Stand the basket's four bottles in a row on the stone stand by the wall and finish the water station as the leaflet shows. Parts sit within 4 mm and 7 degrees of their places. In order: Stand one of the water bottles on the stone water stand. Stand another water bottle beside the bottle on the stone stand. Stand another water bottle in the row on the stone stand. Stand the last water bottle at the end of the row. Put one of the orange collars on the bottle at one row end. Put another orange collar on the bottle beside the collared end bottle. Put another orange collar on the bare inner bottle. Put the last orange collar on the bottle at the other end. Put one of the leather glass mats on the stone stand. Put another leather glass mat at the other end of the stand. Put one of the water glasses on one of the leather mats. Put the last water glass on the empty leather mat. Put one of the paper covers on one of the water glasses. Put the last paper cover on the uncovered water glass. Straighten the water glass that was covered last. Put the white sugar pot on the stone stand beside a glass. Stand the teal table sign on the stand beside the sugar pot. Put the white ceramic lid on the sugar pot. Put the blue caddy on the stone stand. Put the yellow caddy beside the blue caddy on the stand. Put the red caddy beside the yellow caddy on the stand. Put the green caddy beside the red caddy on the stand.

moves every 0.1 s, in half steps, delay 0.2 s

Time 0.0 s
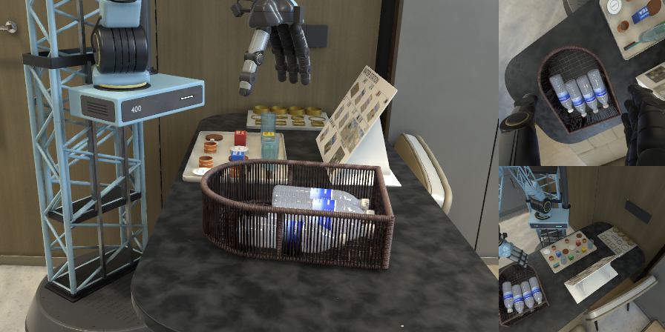C520 R512552530500600500558500581152t500408676i530590678m500590678r470590678e431432596

hold
R502488499
R504468499500502500500
R516470495500506500500t500503500i500497500m500497500r500497500
R530492489502514499500t500507500i500493500m500493500r500493500
R545520480504530499500t500510500i500490500m500490500r500490500
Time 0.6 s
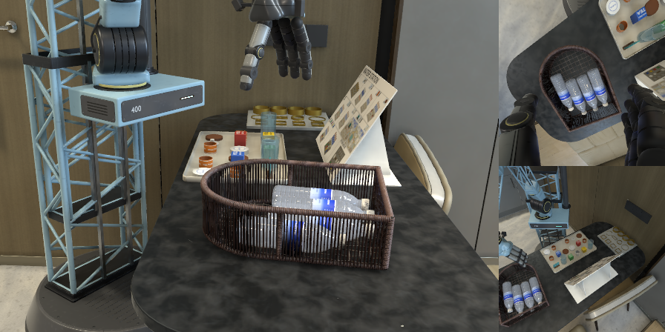C520 R514547530500600500560500580152t500408676i530589678m500589678r470589678e431432596

R551538478508552497500t500510499i500490499m500490499r500490499
R550544479508566494500t500509499i500490499m500490499r500490499
R542544482507574492500t500507500i500490500m500490500r500490500
R536542485505576491500t500507500i500490500m500490500r500490500
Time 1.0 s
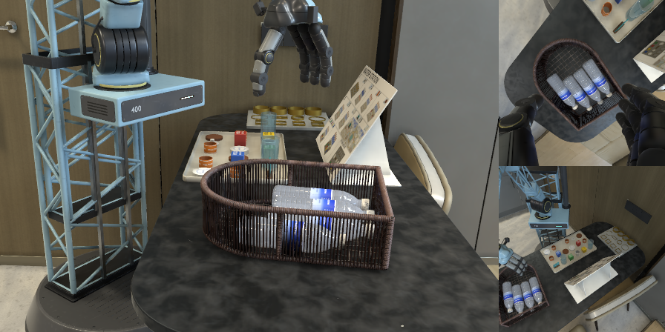C520 R524554525503600505583495555132t500421676i530576678m500576678r470576678e439437588

R536542485506578488500t500507500i500489500m500489500r500489500
R535542486504578489500t500507500i500489500m500489500r500489500
R533544487503576488500t500508499i500489500m500489500r500489500
R534544489500576487500t500508499i500489500m500489500r500489500
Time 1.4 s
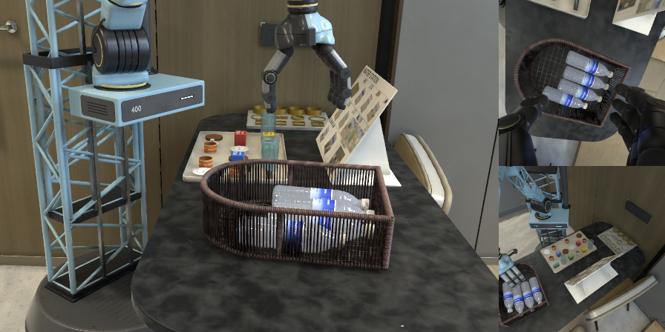C520 R532563522511599505599488501111t500428676i530563678m500563678r470563678e445440584

R533544490499578488500t500509499i500488500m500488500r500488500
R533544490497578487500t500509500i500488500m500488500r500488500
R533544490496576488500t500510500i500495500m500495500r500495500
R530542489494572489500t500511500i500495500m500495500r500495500
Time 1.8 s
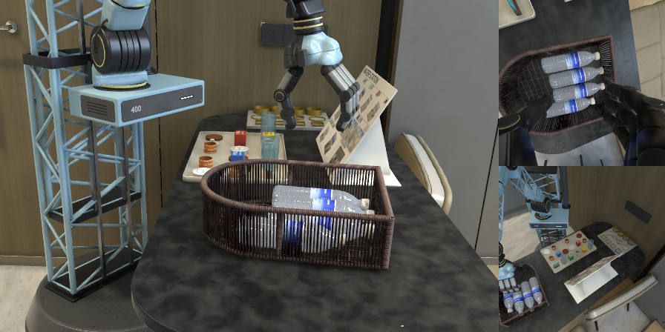C520 R540574519520598494579480442085t500439676i530547678m500547678r470547678e451442585

R529540492493566491500t500510500
R528538493493562491500t500510500i500497500m500497500r500497500
R524534494492558493500t500503500i500497500m500497500r500497500
R524532494494556495500t500511499i500493499m500493499r500493499
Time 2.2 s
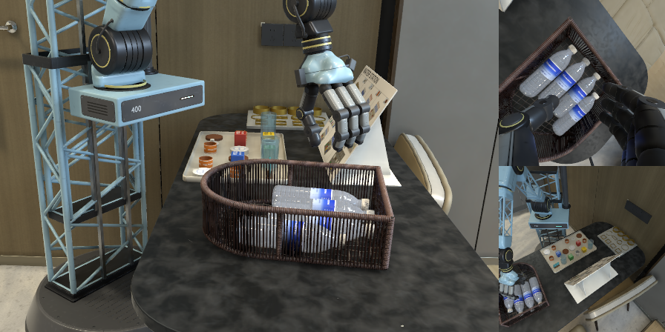C520 R546581517521596483547475415072t500449676i530545678m500545678r470545678e462444590

R524532494492554496500t500502500i500499500m500499500r500499500
R522532493492552496500t500502500i500502500m500502500r500502500
R522532496490552497500i500503501m500503501r500503501
R524534494490552497500
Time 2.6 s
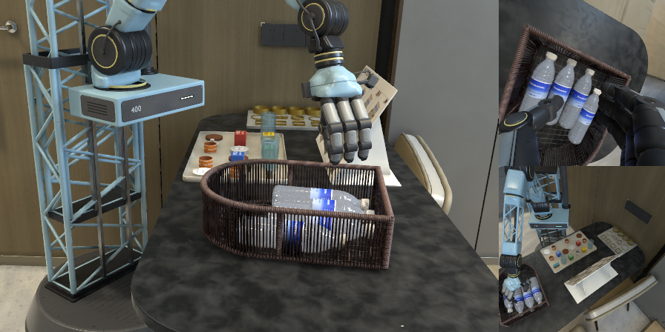C520 R550588515514595472509470405064t500454675i530542678m500542678r470542678e477450599

R529546492489554499500
R534558489490556500500
R533560490493544501500
R524554492494528499500
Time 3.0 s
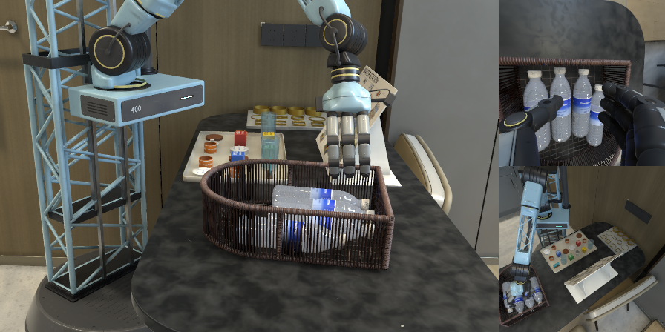C520 R556598513502593463471465411066t500454676i530544678m500544678r470544678e496462609

R511534494
R507516499497504500500
R502504499
hold
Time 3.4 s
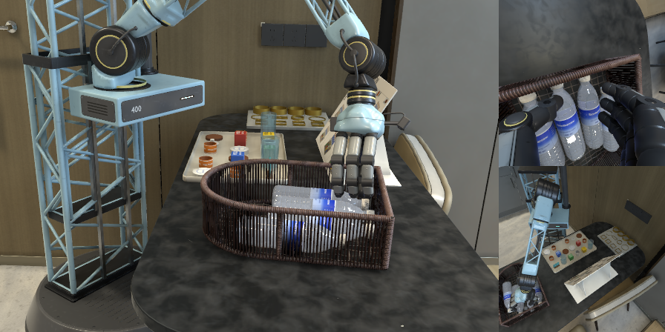C520 R559606512497592461460463416066t500454676i530544678m500544678r470544678e505471612

hold
hold
R500510490
R500522480501500502500
R498528484
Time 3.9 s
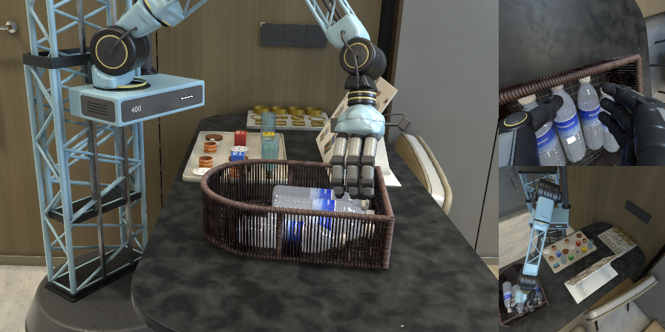C520 R559606512497592460460462417066t500454676i530544678m500544678r470544678e505472611

R492524496
R472514504
R452506507
R438506508
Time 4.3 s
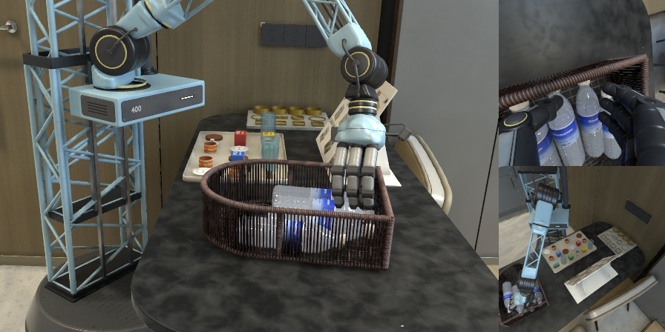C520 R558611510497592461460463416065t500455675i530544678m500544678r470544678e506474609

R436506509t500498501
R436506509
R433508509
R435506510t500496502
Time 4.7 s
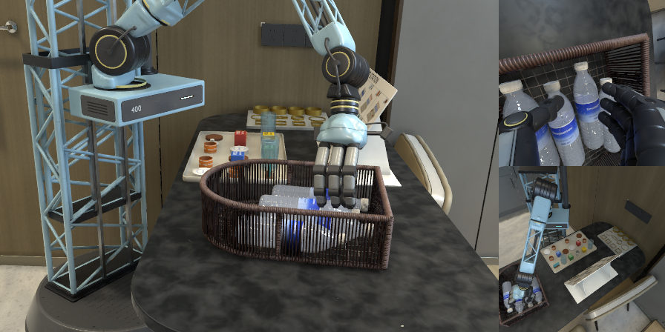C520 R547610511497592461459463416064t500456675i530544678m500544678r470544678e501468610

R432508510
R435508510t500495502
R436506509t500495501
R449498507t500494501
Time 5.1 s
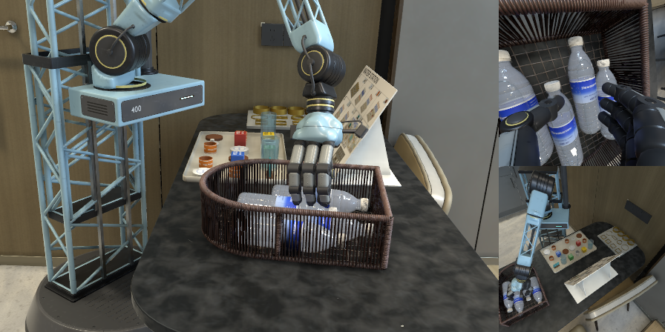C520 R535610513498592461459464416064t500457676i530544678m500544678r470544678e496462610

R465488504
R478478507502496503500t500496500
R479476512507494502500
R462486517517488502500t500501499e447466465
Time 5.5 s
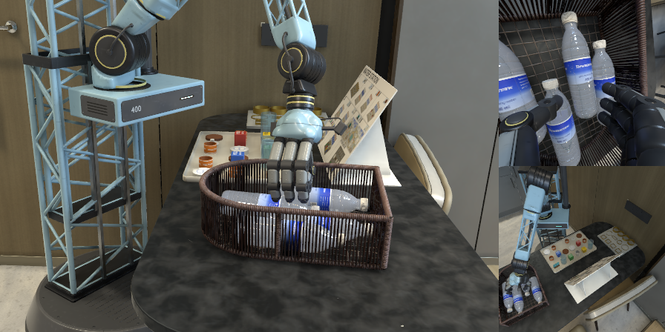C520 R526608515497592461460463416068t500452677i530544678m500544678r470544678e491458610

R444502526528482503500t500503499e435466442
R427512534537480502500e433468433
R424512539541478501500e438476437
R433512534537478502500e450486442
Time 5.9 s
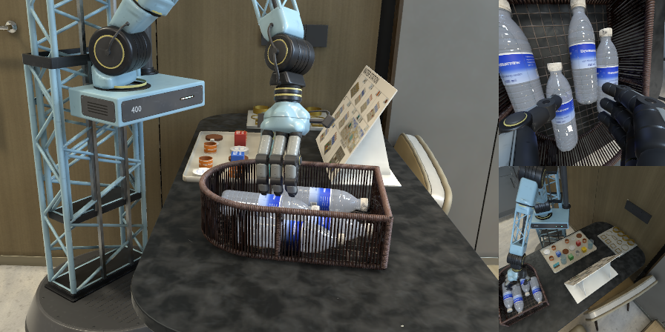C520 R517607520498597475469475408068t500453676i530544678m500544678r470544678e479451601

R447510526530482499500t500501500e459492451
R466506519520490500500e473496465
R483502511510496500500
hold
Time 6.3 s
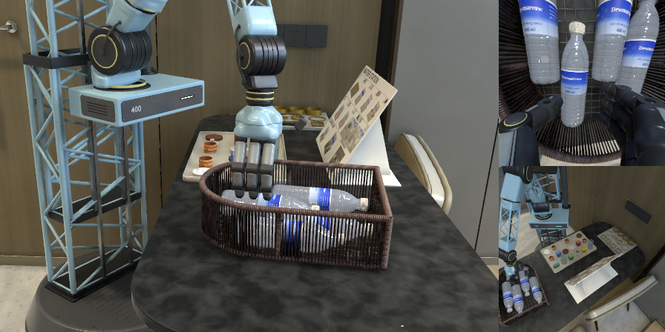C520 R504609527500600497482497402067t500454676i530544678m500544678r470544678e471448592

R500500500503500500500
hold
hold
R503506508500506500500
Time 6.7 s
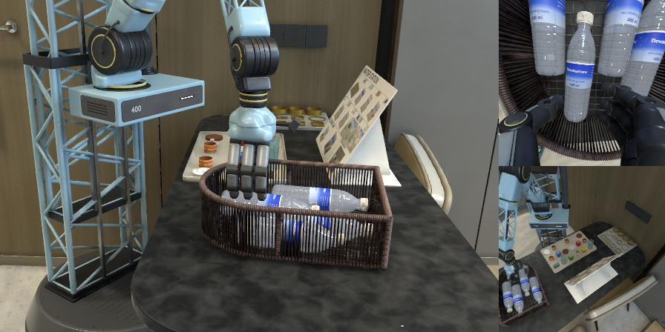C520 R503609528500600500483500401066t500454676i530544678m500544678r470544678e470448591

R507514512500512500500
R507526509
R504536505500504500500
R500536500
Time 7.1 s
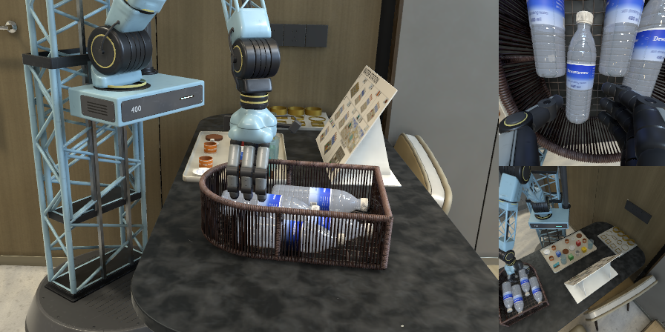C520 R504611529500600500478500402066t500454676i530544678m500544678r470544678e472450591

R500532500
R500528500
R500526500t500502500i500498500m500498500r500498500
R499516498t500505500i500494500m500494500r500494500
